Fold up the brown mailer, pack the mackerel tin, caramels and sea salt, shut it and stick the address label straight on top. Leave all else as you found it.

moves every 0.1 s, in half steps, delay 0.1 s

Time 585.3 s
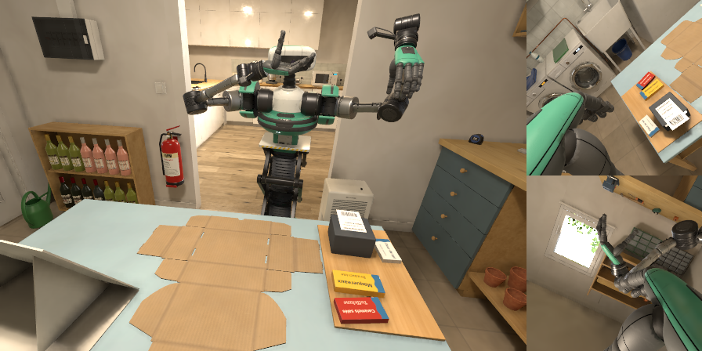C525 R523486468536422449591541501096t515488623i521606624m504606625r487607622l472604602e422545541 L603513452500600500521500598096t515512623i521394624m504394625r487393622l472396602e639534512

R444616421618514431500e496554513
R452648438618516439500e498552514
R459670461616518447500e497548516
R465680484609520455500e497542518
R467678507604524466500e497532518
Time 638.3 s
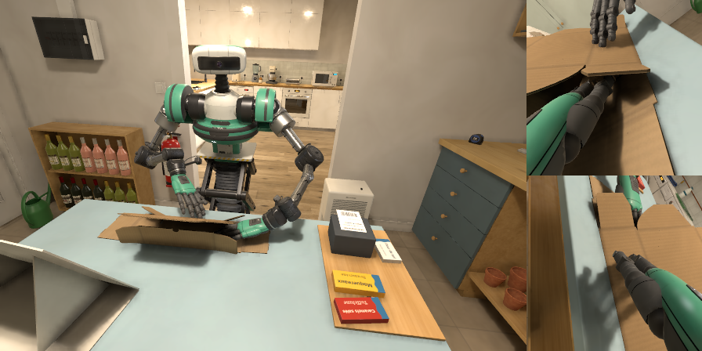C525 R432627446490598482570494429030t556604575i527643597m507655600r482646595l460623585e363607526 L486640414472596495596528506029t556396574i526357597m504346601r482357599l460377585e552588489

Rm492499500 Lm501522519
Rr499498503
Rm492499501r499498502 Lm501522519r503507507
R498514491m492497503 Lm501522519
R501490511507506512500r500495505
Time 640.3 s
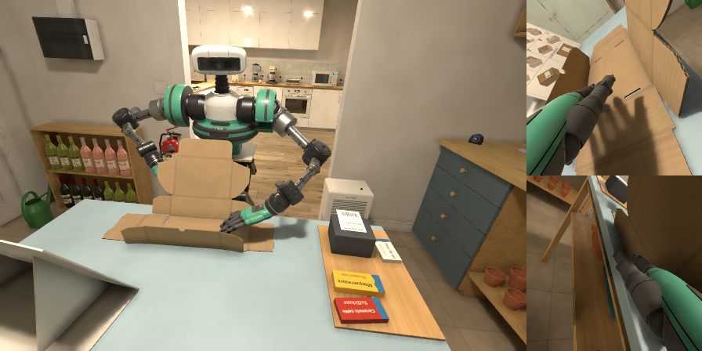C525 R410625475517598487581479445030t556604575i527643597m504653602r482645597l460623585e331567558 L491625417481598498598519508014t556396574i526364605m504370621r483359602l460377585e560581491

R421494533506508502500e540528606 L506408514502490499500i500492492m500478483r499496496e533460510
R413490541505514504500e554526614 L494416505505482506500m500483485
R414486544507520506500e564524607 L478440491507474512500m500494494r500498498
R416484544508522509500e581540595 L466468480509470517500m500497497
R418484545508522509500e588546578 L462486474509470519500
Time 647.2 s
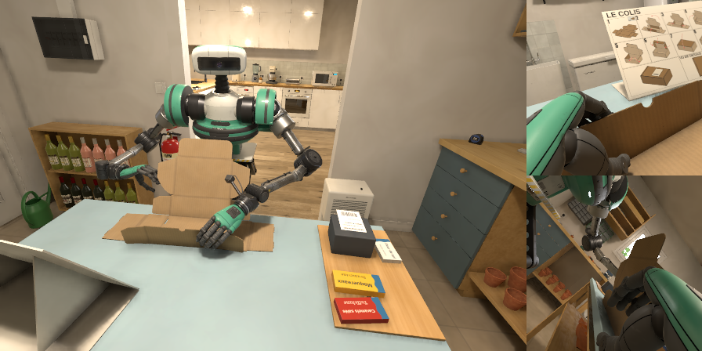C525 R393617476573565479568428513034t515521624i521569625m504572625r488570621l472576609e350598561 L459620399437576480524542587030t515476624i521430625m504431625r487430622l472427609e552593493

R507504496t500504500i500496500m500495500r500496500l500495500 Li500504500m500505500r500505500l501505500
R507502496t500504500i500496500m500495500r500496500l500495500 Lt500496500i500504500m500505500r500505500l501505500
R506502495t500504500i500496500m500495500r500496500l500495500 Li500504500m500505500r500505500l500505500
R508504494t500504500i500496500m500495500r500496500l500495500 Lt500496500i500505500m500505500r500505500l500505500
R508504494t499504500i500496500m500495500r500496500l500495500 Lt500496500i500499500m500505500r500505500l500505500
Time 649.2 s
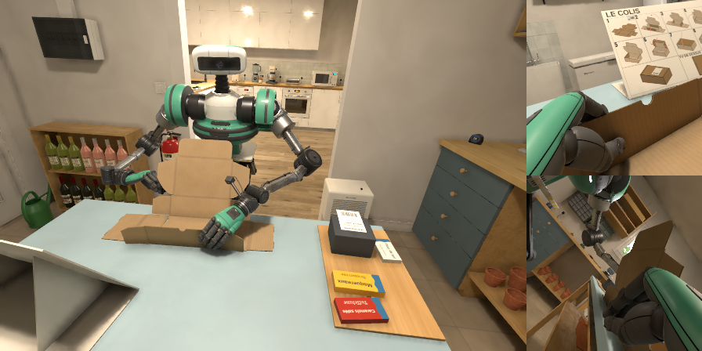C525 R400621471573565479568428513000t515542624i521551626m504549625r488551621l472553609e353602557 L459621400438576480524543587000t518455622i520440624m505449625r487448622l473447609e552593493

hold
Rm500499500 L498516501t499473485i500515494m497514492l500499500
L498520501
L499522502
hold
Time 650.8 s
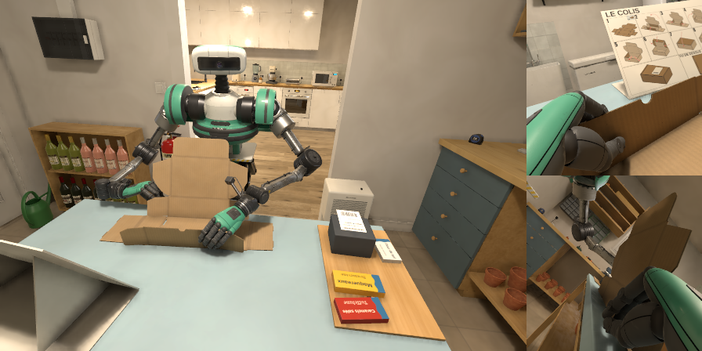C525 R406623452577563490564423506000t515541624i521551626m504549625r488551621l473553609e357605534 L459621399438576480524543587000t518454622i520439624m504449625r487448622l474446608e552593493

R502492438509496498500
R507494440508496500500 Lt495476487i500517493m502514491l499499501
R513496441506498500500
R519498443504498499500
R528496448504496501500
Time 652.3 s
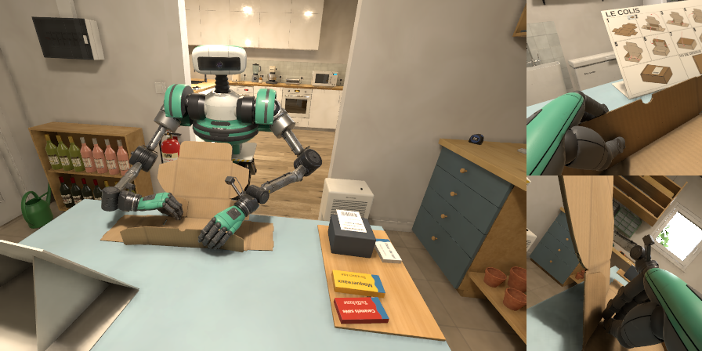C525 R428624436561579511577438515000t514541624i521551625m504549625r488550621l473553609e370600504 L459621400438576480524543587000t518454622i521439624m504449625r487448622l473447609e552593493

R497502495501502498500
R475496478503508490500 L498520499
R451488461503514484500
R439480465503518484500e482486497
R439476480503520490500
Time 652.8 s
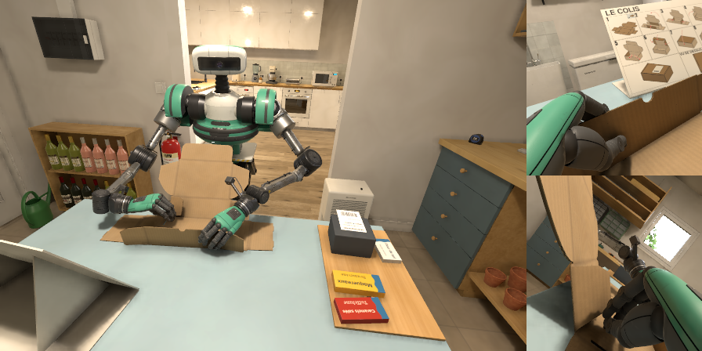C525 R420621430568573507572431507000t515541624i521551625m504549625r488550621l473553609e369598503 L460621399439576480525543587000t521454622i522439624m508448626r487448622l473448609e552593493

R449470489502520507500t501503499i500497499 Lt498473484m497513493l501500500
R464466494501518523500t501504499
R473464494502516530500i499497499
R475462493502516530500
R476462491501516532500
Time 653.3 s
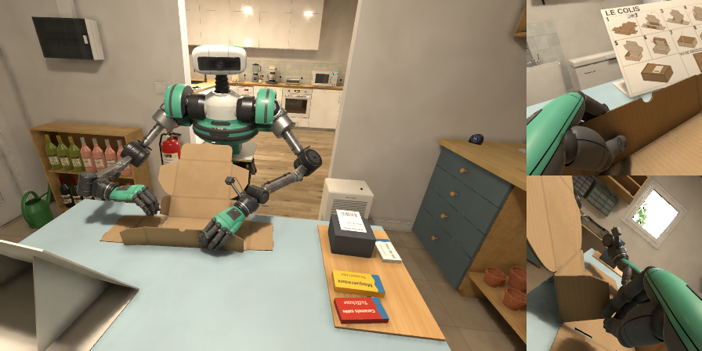C525 R409612428554584497584446493000t515541624i521551625m504549625r488550621l473553609e358595509 L460621399439576480525543587000t521454622i522439624m508448626r487448622l474447609e552593493

R477466493500516529500 Li498516494l501500499
R485480495499510516500
hold
Rt501503499i500497499
Lt498474485m497514492l500499500
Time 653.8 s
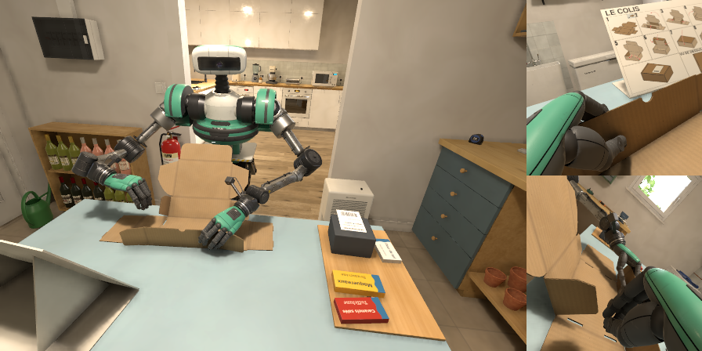C525 R405608427542590493589457487000t515541624i521552625m504549625r488550621l473553609e354592510 L460621399439576480525543587000t520454622i521439624m508448626r487448622l475447608e552593493

hold
hold
R501502496502500501500 Li500517494m500512493l500499500
hold
Ll499499500
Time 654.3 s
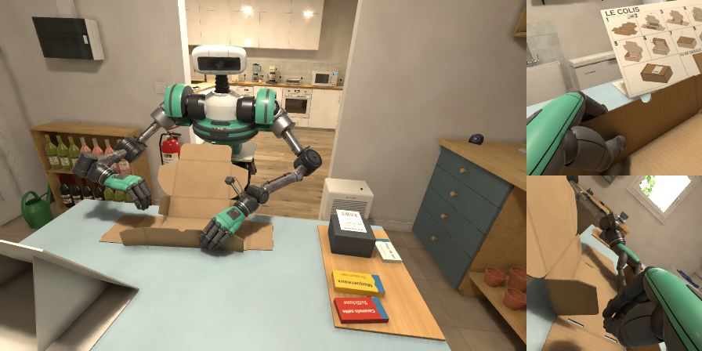C525 R405608427542591494589457486000t515541624i521551625m504549625r488550621l473553609e354592510 L460621399439576480525543587000t520454622i521439624m505449625r487448622l475446608e552593493

R499502498
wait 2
R504498474505510506500t500499500i500501500m500503500r499503501l499503500
R506496450509522511500t500487501i501513502m500511501r499513502l498510502
R507494440511526514500t500473501i501526501m499531503r500523501l499525501 Lt498474485m499513492l499499501
R507494440511526514500t500472500i500525500m500531500r500525500l500524500
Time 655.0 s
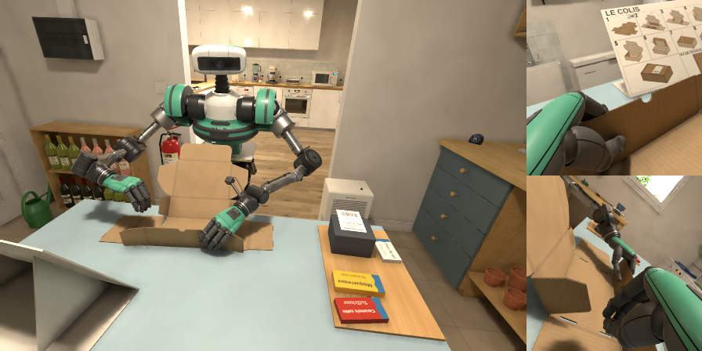C525 R406608420537593494590463476008t515534624i522559627m504557626r487559623l471560611e356589505 L460621399439576480525543587000t520454622i521439624m506448625r487448622l474445608e551593493

R507494440511528514500i499518498m500520498r501516499l500517499
R505496439511528514500i499510499m501507498r500510499l501511498 Lt496474485i499516494m497515491l501502499
R505496439511528514500r500507499 Ll500502499
R507494440511528514500i500502500m500501500
R507494440510528515500 Lm501511493l499499501
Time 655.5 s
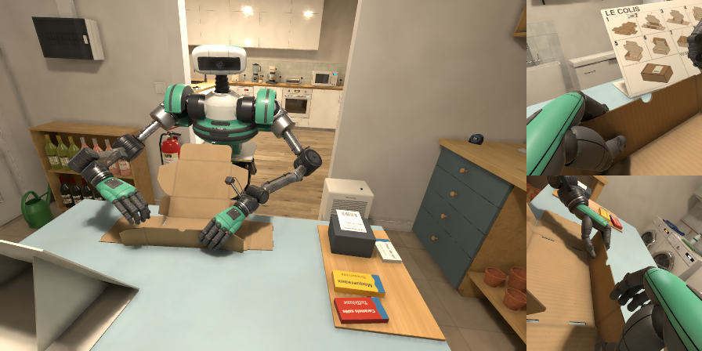C525 R407606405524597497584477451057t515511624i521583626m504583625r487583622l472585609e362583494 L460621399439576480525543587000t520454622i522439625m503449625r487448622l473446608e551593493

R507496440510526515500
R508496438511526514500
R506498437511528514500 Li499517493m503509495l501502499
R507508440511528514500
R507524448509524513500
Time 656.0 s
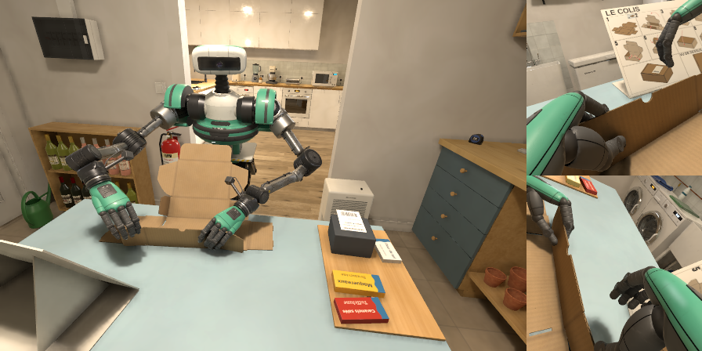C525 R409605389512599503571494430058t515510624i521583626m504583625r487584622l472586609e373573482 L460621399439576480525543587000t520454622i522439625m502450625r487448622l473446609e551593493

R504554472505514510500 Lt496474485i498517493m502511494l500499500
R499574498503506505500
R488554519500506500500e472534525
R482518534502510499500
R482500539506518500500
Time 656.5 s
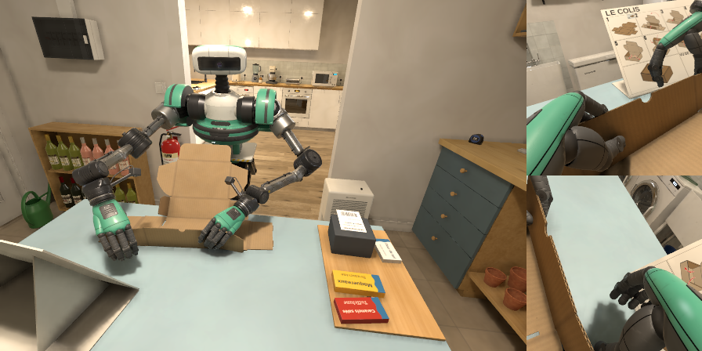C525 R408617387507600506563500422058t515510624i521583626m504583625r487584622l472586609e372576484 L460621399439576480525543587000t519453622i520439624m502450625r487448622l473446608e551593493

R488500534509528498500 Lt496475486i500518493
R495500532512532495500
R501500532512534495500t501499501
R508500529512534495500
R513500527512534493500t502498501
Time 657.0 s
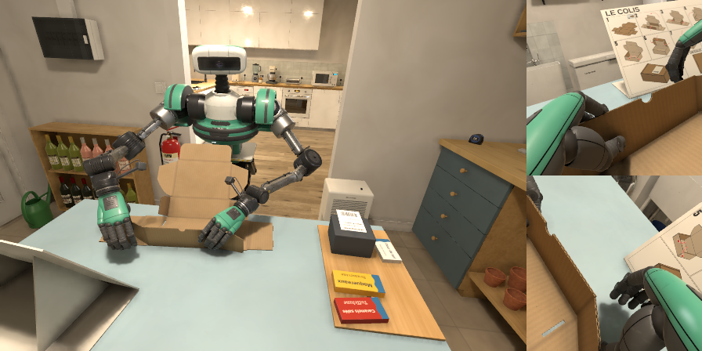C525 R406616397512599512540506408057t514511624i521583626m504583625r487584622l472586609e363581492 L460621399439576480525543587000t519454622i521439624m502450625r487448622l473446608e551593493

R518500522512532493500t502498500
R525500516511532493500 Lt495475486m503512493l499499500
R532502512509528492500
R538502505507522492500
R545502495505512489500
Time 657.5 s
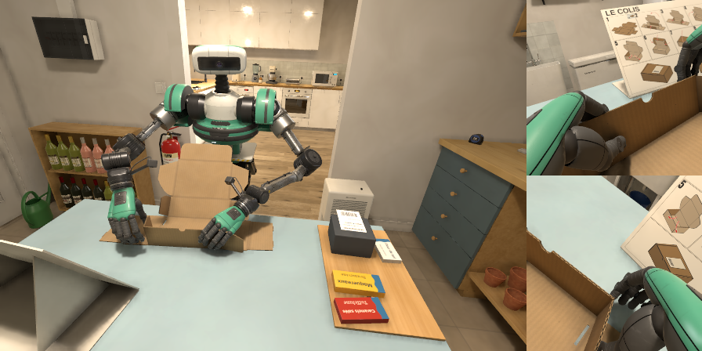C525 R413616403523596515513512402058t515510625i521583626m504583625r487584622l472586609e363585494 L460621399439576480525543587000t520454622i522440624m508449625r487448622l472445608e552593493

R548504485503506488500 Lt492474485i498516493l501500500
R547504476501502490500
R541506466500500492500
R533506458
R524506455t502500499
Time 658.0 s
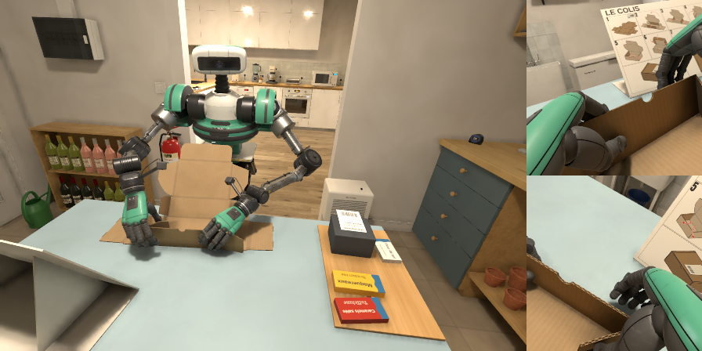C525 R425616397533593517511514402060t515509625i521583626m504583625r487584622l472586609e373584488 L460621399439577480525543587000t520454622i521440624m508449625r487448622l473445608e551593493

R513504470t502501499
hold
R499502498t501502500
R495498503t501502500
R474484530499500502500t500503501e459502519
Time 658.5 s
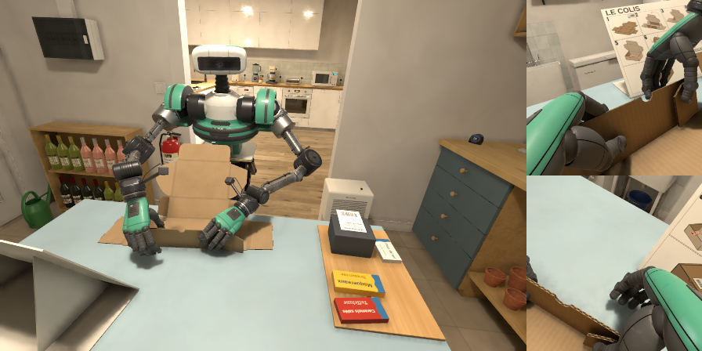C525 R428617392533593516511514402060t516509624i521583626m504583625r487584622l472586609e376583486 L460621399439577479525543587000t520454622i521440624m508449625r487448622l473445608e551593493

R451464554500500506500
R440440547498496508500
R443426523493490508500t499500500 Lt492475486i499516494m497514492
R450444508488482507500
R455472505483474501500
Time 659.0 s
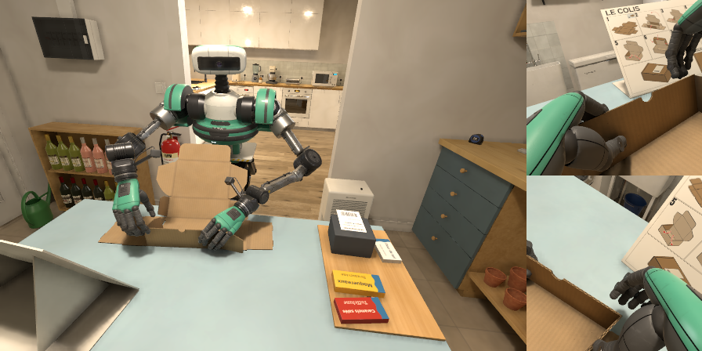C525 R415604401526596513514509401058t516511625i521583626m504583625r487584622l472586609e362580493 L460621399439576480525543587000t520454622i521439624m506449625r487448622l473445608e551593493

R458492507480470498500
R460498507478470498500
R462500508478470498500
R463500506478470498500
R463500506478470496500
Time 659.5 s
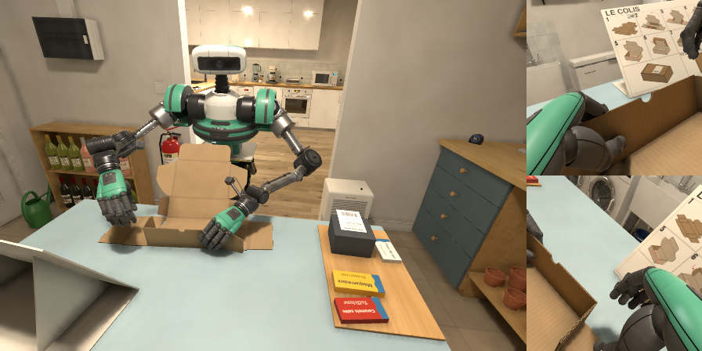C525 R404601403525597500541490409058t515510624i521583626m504583625r487584622l472586609e354582501 L460621399439576480525543587000t519454622i521439624m506449625r487448622l473445608e551593493

R463502506478470496500
R463502506478470498500
R461502505478470498500
R457506506478470496500
R452510507477472493500
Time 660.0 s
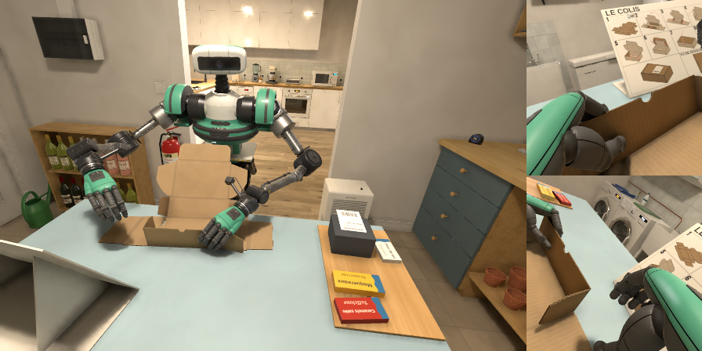C525 R394601405529595487563471428058t515510624i521583626m504583625r487584622l472586609e350584507 L460621399439576480525543587000t519454622i521439624m506449625r487448622l473445608e551593493

R441520508474476488500 Lt492476486m500514491
R431530507473480484500
R427536508472482481500
R430536504474484482500 Li499517493m502512492
R456526502484490489500
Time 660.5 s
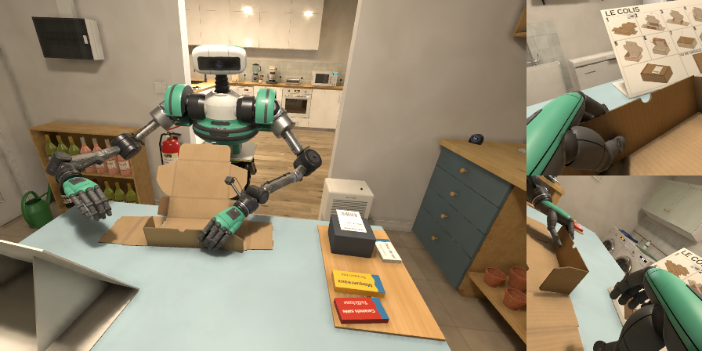C525 R377607407545584471570446452058t515510624i521583626m504583625r487584622l472586609e352589510 L459621399438576480525543587000t518454622i521439624m502450625r487448622l473445608e551593493

hold
Lt492476486i500517493m499515491
hold
R499504496
R498520491502498501500 L500510500
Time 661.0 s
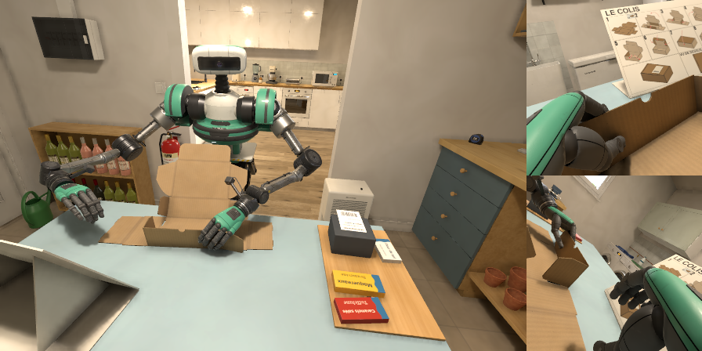C525 R374609407549582469569442457058t515510624i521583626m504583625r487584622l472586609e352589509 L460621399439576480525543587000t519454622i521439624m504449625r487448622l473445608e551593493

R501536490 L502500501501500504500
R502534492500498500500 L501488504493500504500
R501524498 L501478511482500505500
R502518501 L500470515478500504500
R504518501 L499470516479500502500
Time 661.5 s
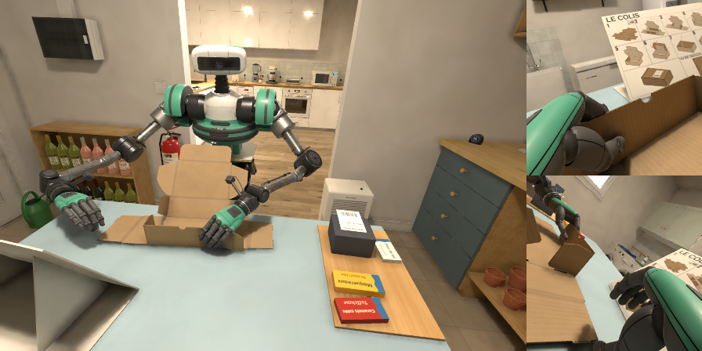C525 R373616405549582470570442458058t515510624i521583626m504583625r487584622l472586609e355590506 L460618400438574474524550583000t518454622i521439624m504449625r487448622l473445608e552595497

R502520501 L498472514479500502500
R504520501 L500478513479500502500t492477487
R519512499 L500486506487500502500
R535504500
R544500500 L500498500
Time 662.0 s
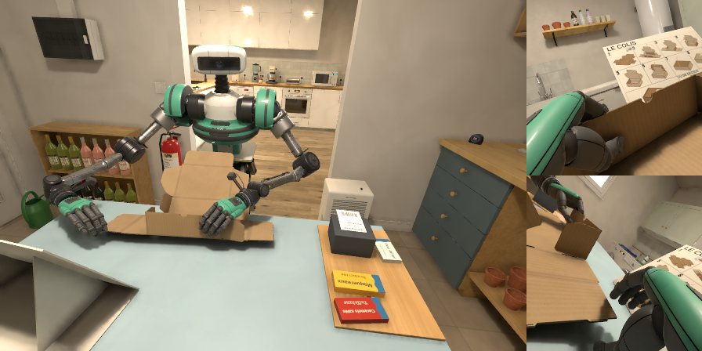C525 R376620405549582470570442458058t515510624i521583626m504583625r487584622l472586609e357592507 L460612403438568462523563574000t518454622i521439624m504449625r487448622l473445608e552599502

R542498500e502510509 L500502500
R525496499e497502503 L500514494510500501500
R508494500500498500500 L497528489523502500500
R504494499 L496534486529502502500
R502494499500498500500t501504500 L498536485527500502500
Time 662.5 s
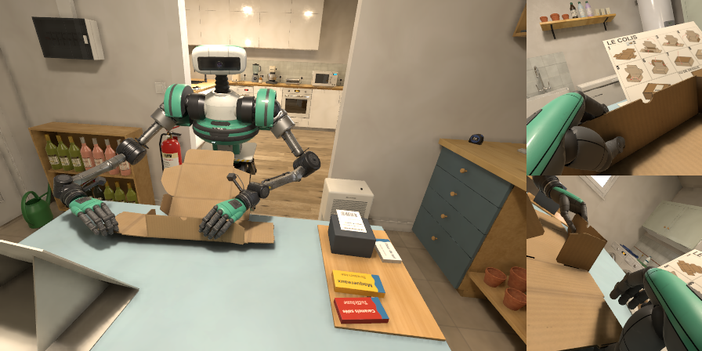C525 R383620405549582471571443458061t514508624i521583626m504583625r487584622l472586609e356592508 L460616401438572470524554580000t518454622i521439624m504449625r487448622l473445608e552595497

R502492499 L497536491521500500500
R504488501501496502500t501504500 L495532494515500500500
R513466506506486508500 L499520498508500500500
R524442509508476515500t502503501
R533434514509472519500 L498520499
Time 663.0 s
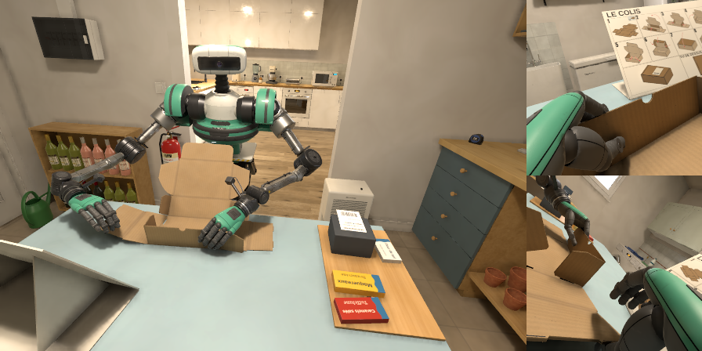C525 R385614407547585476576447462058t515511624i521583626m504583625r487584622l472586609e356588504 L460621399438576480524543587000t518454622i521439624m504449625r487448622l473445608e552592493

R541436523509470519500
R550440527507470519500t501501500 L499520502
R557444527505470518500t501500500
R563452527505474520500
R569458527505480520500
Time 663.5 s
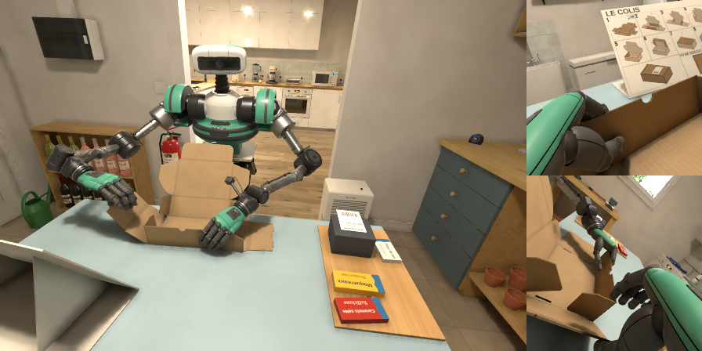C525 R398598414535593493592464483058t515511625i521583626m504583625r487584622l472586609e356581498 L459621399438576480524543587000t518454622i521439624m504449625r487448622l473445608e552592493

R578464519505488520500t501501499
R583472510505496520500
R585482502503498520500e524484469
R574490497502500515500t500501500e523484471
R505500497500500500500
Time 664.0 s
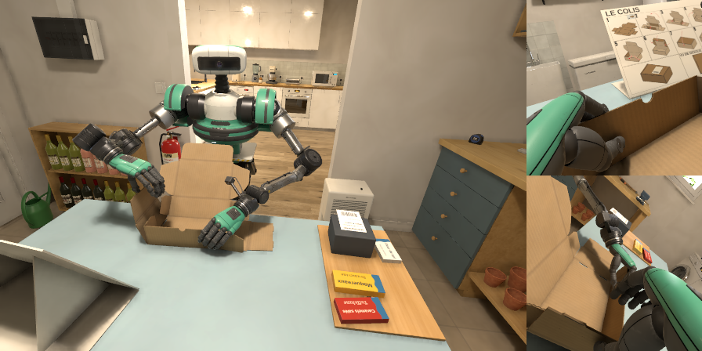C525 R418591419517599498598483490058t515510624i521583626m504583625r487584622l472586609e361577491 L459621399438576480525543587000t518454622i521439624m504449625r487448622l473445608e552593493

R432510497499500483500
R395526490497504474500
R399536481497506474500
R416544473497514476500
R427542472497522480500
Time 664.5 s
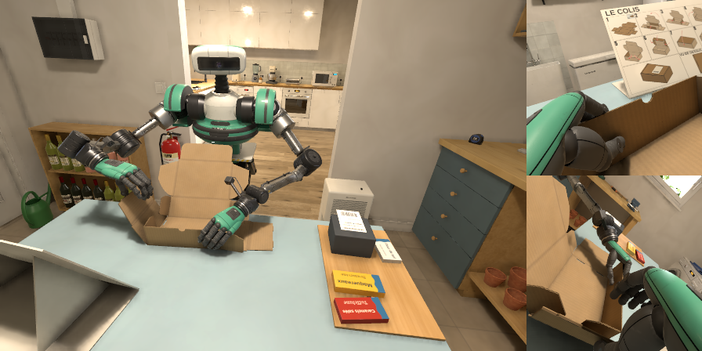C525 R401596416532594495594467487058t515511624i521583626m504584625r487584622l472586609e356581498 L459621399439576480525543587000t518454622i521439624m504449625r487448622l473445608e552593493

R421516493t500499500
R409488519500500500500
R406492535499490502500
R411514539501486498500
R424544538500480492500
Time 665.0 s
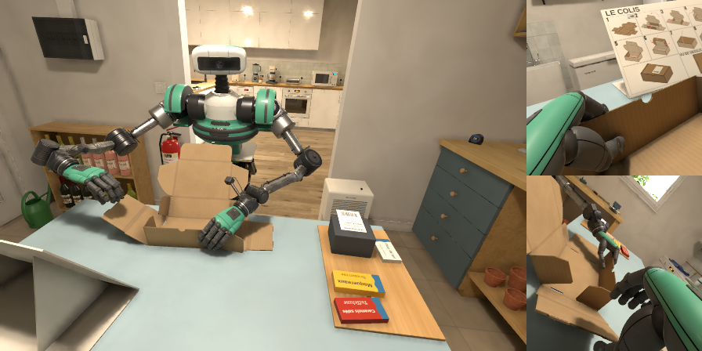C525 R378598419538592492591461484058t515510624i521583626m504584625r487584622l472586609e350579503 L459621399439576480524543587000t518454622i521439624m504449625r487448622l473445608e551593493

R437572536500476487500
R467590528501480488500
R495592517502486492500
R506560508
R504520501
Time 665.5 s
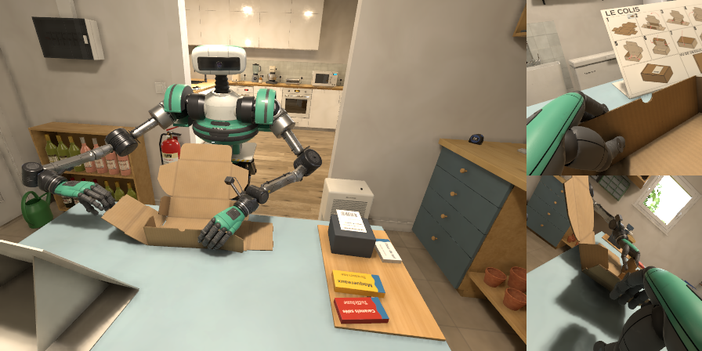C525 R368618427548588499588452498058t515510624i521583626m504584625r487584622l472586609e354581500 L459621399439576480524543587000t518454622i521439624m504449625r487448622l473445608e552593493

R501502498
hold
R505500497
R527496500e491510522 L499520504499500504500
R551488505499502502500e485524537 L499520504496500505500
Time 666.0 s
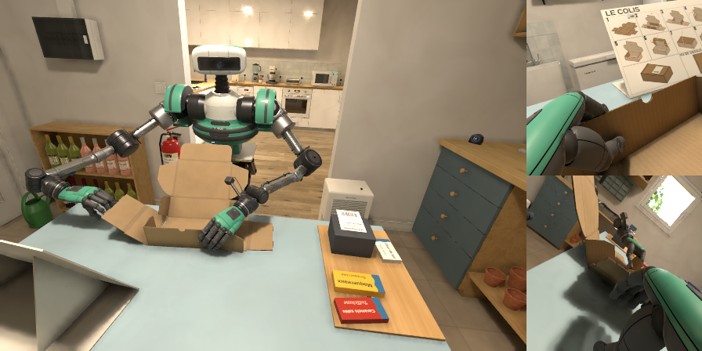C525 R370618427547588499588453498058t515510624i521583626m504584625r487584622l472586609e353582501 L459621399439576479525544586000t518454622i521439624m504449625r487448622l473445608e551593493

R557474504501502504500 L499520504494500505500
R550458500500502506500 L499520504494500505500
R547450497502502509500 L499520504494500505500
R545450497503500511500 L499520504494500505500
R550454494505500512500 L499520504494500505500
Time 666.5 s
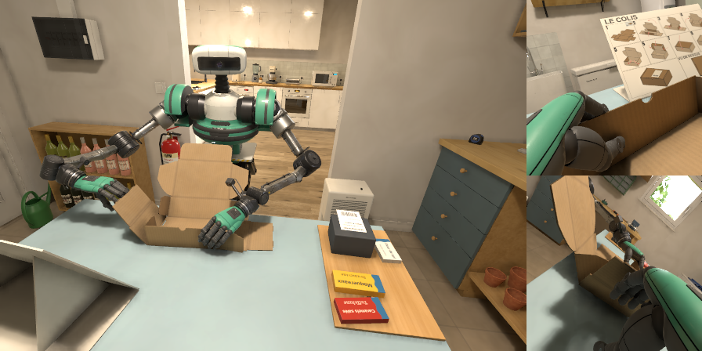C525 R384608428540592499592460496058t515510624i521583626m504583625r487584622l472586609e350584506 L459621400438574474525550583000t518454622i521439624m504449625r487448622l473445608e551595495

R556460494507500512500 L499520504495500503500
R559466492508500515500 Lt491477487m501515490
R561468493510500515500 L499520502501500504500
R564474494510498515500
R567480493509498517500
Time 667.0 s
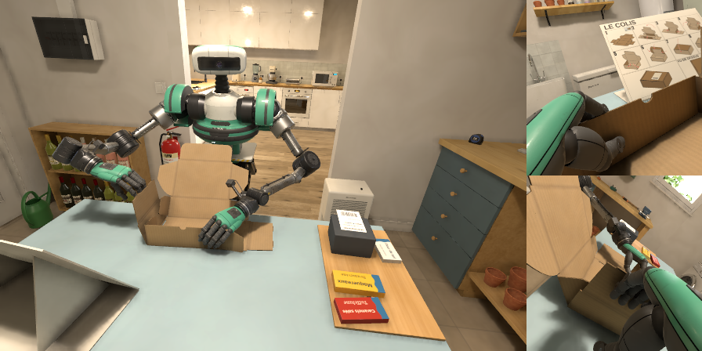C525 R399598427526596507596474494058t515510624i521583626m504583625r487584622l472586609e354581500 L459621400438573471524553581000t518454622i521439624m504449625r487448622l473445608e551596497

R569492493511498514500
R569504493510500509500
R562520493509500505500m500502500e525500478
R556530494508500502500
R535522496m500503500
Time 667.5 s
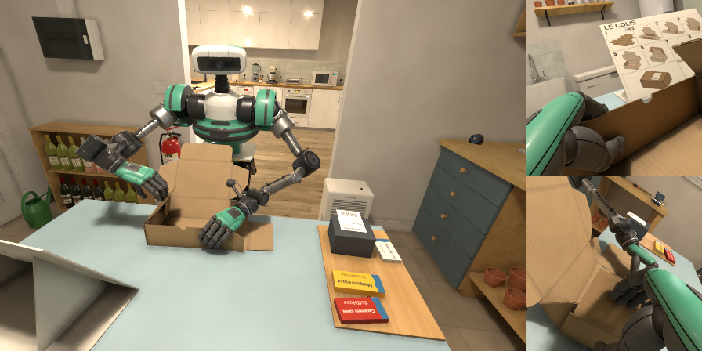C525 R416600426518597515598483493057t515510624i521583625m504582625r487583621l472586609e361581493 L459621400438573471525553581000t518454622i521439624m504449625r487448622l473445608e551596497

R514510496502500501500m500504501
hold
Rm500504501
R501504498m500504501
R501508498m500505501
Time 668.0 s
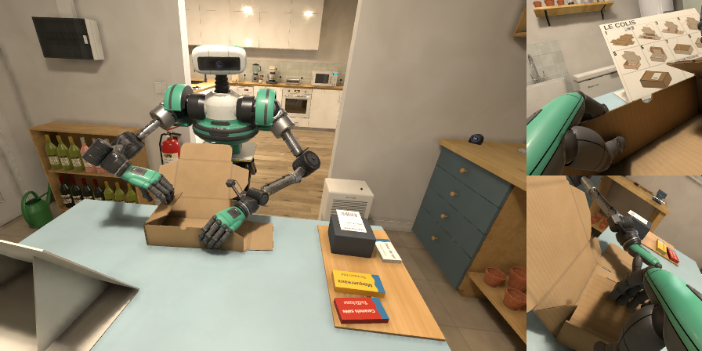C525 R418601426518597516598483493058t515510624i521583625m504582625r487584621l472586609e362581493 L459621400438573471525553581000t518454622i521439624m504449625r487448622l473445608e551596497

R503512497502500499500r500501500
R503514497
R503516497504498501500
R503516497
R505514497504500501500
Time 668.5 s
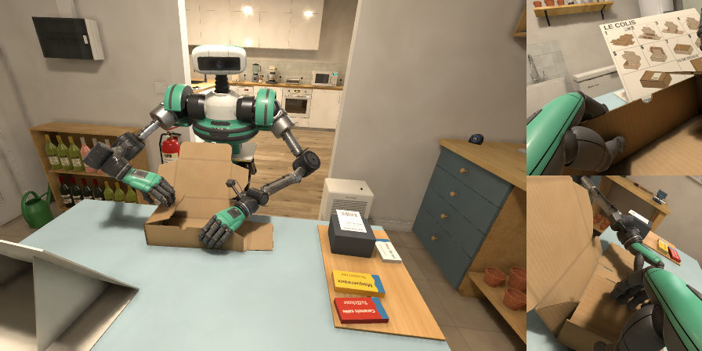C525 R418604426518597518598483493059t515510624i521583625m504584625r487585621l472586609e363582493 L459621400438573471525553581000t518454622i521439624m504449625r487448622l473445608e551596497

R504516499r500499500
R504518499
R501502496500500500500 L501502496500500500500
R499500498
Rm499505501
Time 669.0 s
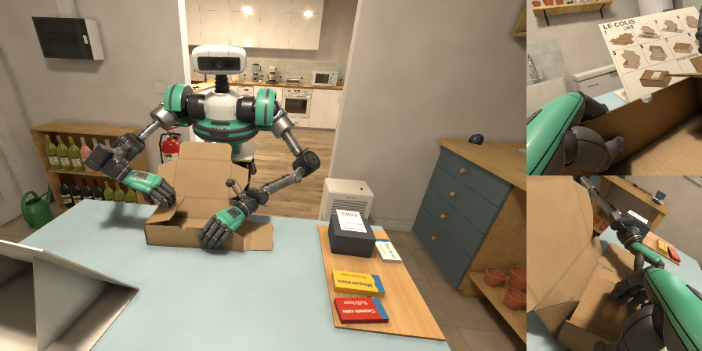C525 R419604426520596518598481492059t515510624i521583625m504585625r487584621l472586609e363582493 L459621400439574471525553581000t518454622i521439624m504449625r487448622l473445608e551596497

Rm499503501
hold
Rm500502501
Rm500501500
R500504500501498502500 Le491512508
Rm500501500 Le482526518
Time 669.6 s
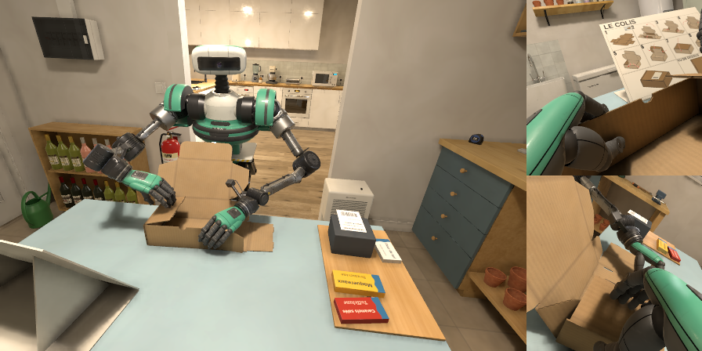C525 R419604426519596518598482492059t515510624i521583625m504586626r487584621l472586609e363582493 L460621400438573471525553581000t518454622i521439624m504449625r487448622l473445608e551597497

Rm500499500 Le472536523
R499502502 Le467540526
Le460540528
Rm501498501 Le456540529
hold
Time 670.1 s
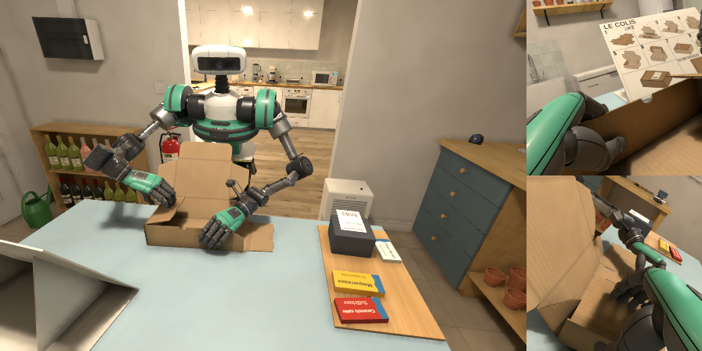C525 R418604426519597518598482493059t515510624i521583625m504586625r487584621l472586609e363582493 L459621400438573471525553581000t518454622i521439624m504449625r487448622l473445608e541607504

hold
Rm500498500
Rm500498500
Rm500498500
Rm500498500 L500506500t496485493i500511496m501511494
Rm500497500 L499510502t498496499i500503500m500503499
L499512502t500501500i500499500m500499500r500499500l500499500
L499510502t499501500i500499500m499499500r500498500l500498500
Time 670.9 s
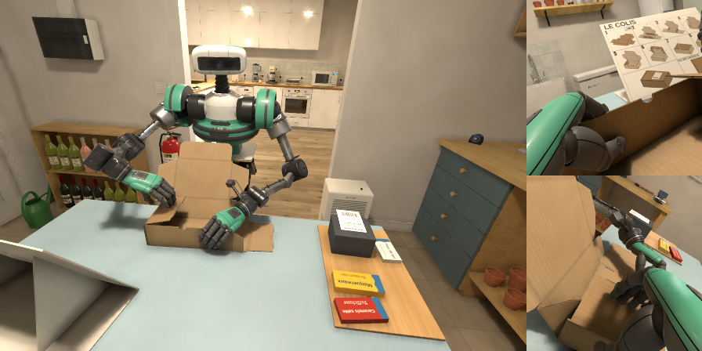C525 R419604426518597518598483493058t515510624i521583625m504583626r487584621l472586609e363582493 L460621400438573471525554581000t519455622i521438625m504448626r487448622l473445608e540607504

Rm500498499 L500506500t499502499i500499499m500498499r500497500l500497500
Rm500499499 L500502500t498503500i500498500m500498499r500497500l500497500
L500486500t497511501i500493500m500492499r500491500l500492500
L500446500t497519502i500486501m500486500r501490499l499488501
L509410498500502500500t498515502i500489501r500491500l500490501
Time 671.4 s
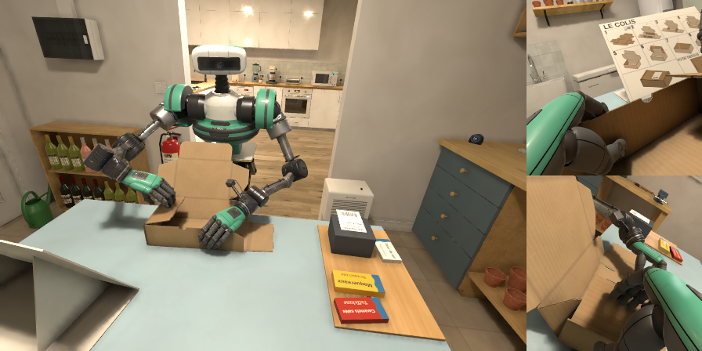C525 R418604426518597519598483493058t515510624i521583625m504582625r488584621l472586609e363582493 L460619400438573471525553581011t517462623i521432625m504441625r487441622l473438609e540607504

Rm499501501 L534412504500512494500i500496500r500492500l500494500e538466478
L560432507499522489500i500502500e564448479
L576460510498528485500t499501500i500504500m500499500e570442487
L586478511497530482500t499501500i500504500l500499500e560448495
L588484511497532482500i500504500
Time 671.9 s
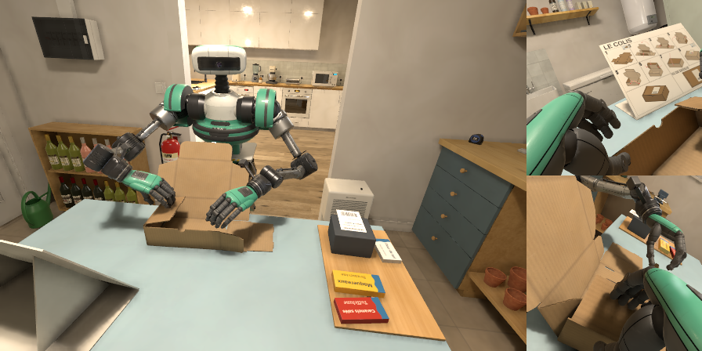C525 R418604426518597518598483493058t515510624i521583625m504582625r487584621l472586609e363582493 L473602402442579480543551575030t515474624i521427625m504431625r487431621l472429609e555595500

Rm500502500 L588484513497532482500i500504500
L588484513497532482500
L587488522494530484500i500501500
Rm500502501 L585496546486522490500
L575506570480512496500
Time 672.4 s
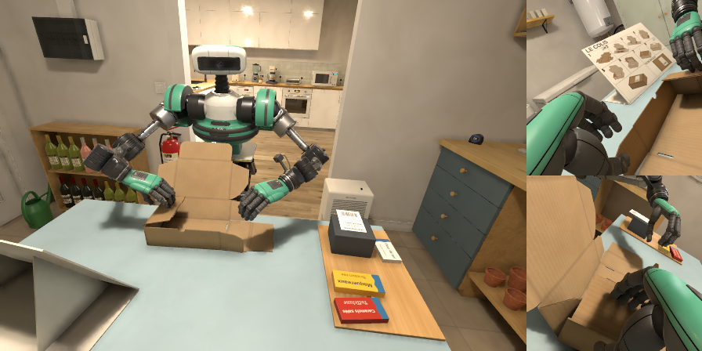C525 R418604426518597519598483493058t515510624i521583625m504583625r487584621l472586609e363582493 L496598408450586490568546557029t515475624i521431625m504431625r487431621l472429609e564588504

L559512582477504501500e529520607
L550516586473498507500e498544618
L549522589472496509500e479552629
L551520590473496507500
L534516562482498503500
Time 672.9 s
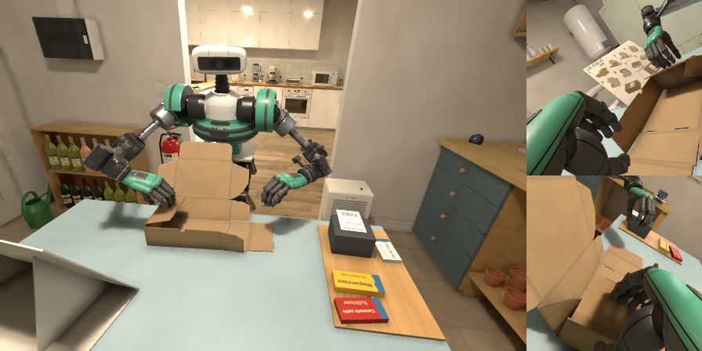C525 R418604426518597518598483493058t515510624i521583625m504583625r487584621l472586609e363582493 L511601430447579470567561543029t515475624i521431625m504431625r487431621l472429609e563598536

L514508523
L503504503500500500500
L501502498
L500500500
L499500504t500499500i500502500m500501500r500501500l500502500
